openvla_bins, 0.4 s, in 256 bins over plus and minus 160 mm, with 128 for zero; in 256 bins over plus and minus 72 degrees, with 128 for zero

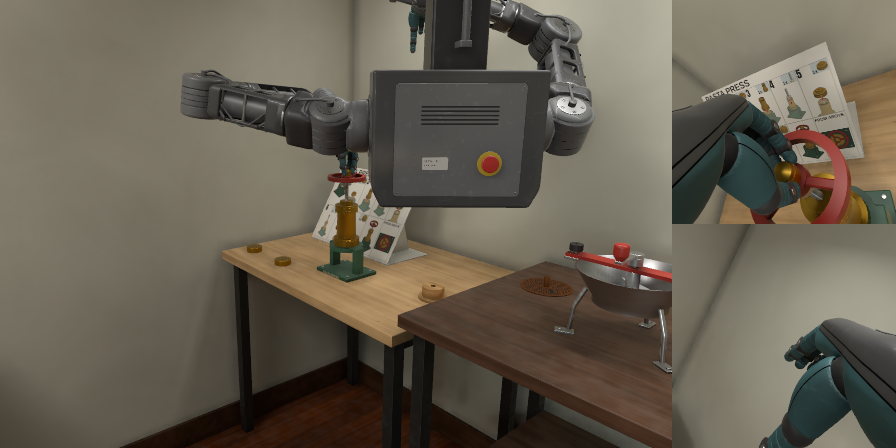R 229 -536 1558, 0 70 72, 20 -70 68, 96, tips 15 -12 123, 21 106 124, 4 106 125, -13 107 122. L 33 -158 1591, 0 97 25, -44 22 -87, 17, tips 15 -31 124, 24 -63 125, 7 -65 126, -10 -43 55. Base. Camera 564, 0 -97 -25

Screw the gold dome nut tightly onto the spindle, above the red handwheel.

128 128 128 128 128 128 255 128 128 128 128 128 128 128 128 128 128 128 128 128 128 128 128 128 128 92 129 140 129 129 117 128 128 118 128 128 129 131 128 128 128
